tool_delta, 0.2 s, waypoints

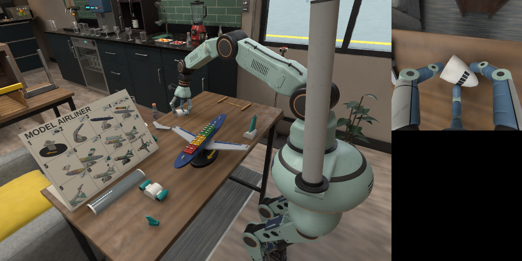R -119 612 1167, -20 97 -10, 85 22 47, 58, tips 0 -38 146, 32 18 146, -32 18 146. Base. Camera 631, -3 54 84, 100 5 0

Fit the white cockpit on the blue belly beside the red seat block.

R500500501500500498484t500509498i491495498m510495498 B500500500
